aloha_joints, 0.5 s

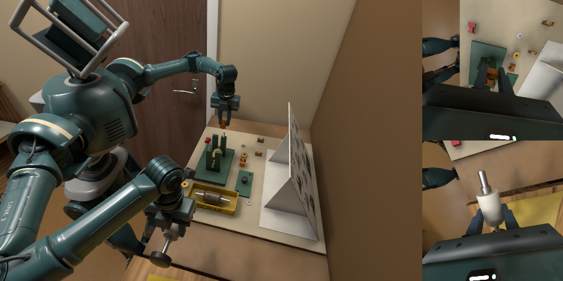R joints 87 68 -78 122 -85 99 -30, 375 -280 176, 0 0 -100, 100 -10 0, 39. L joints 92 49 -81 106 -86 100 -38, 445 213 193, 1 0 -100, 100 -10 1, 23. Torso joints 442. Base. Camera 512 -564 715, -12 77 -63, 99 17 2
[1.606, 0.858, -1.410, 1.852, -1.504, 1.741, -0.665, 0.21, 1.524, 1.183, -1.354, 2.123, -1.490, 1.728, -0.529, 0.36, 0.442, 0.000, 0.000, 0.000]

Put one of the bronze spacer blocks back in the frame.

[1.598, 0.833, -1.410, 1.890, -1.501, 1.733, -0.601, 0.12, 1.526, 1.182, -1.353, 2.124, -1.489, 1.730, -0.528, 0.28, 0.442, 0.000, 0.000, 0.000]
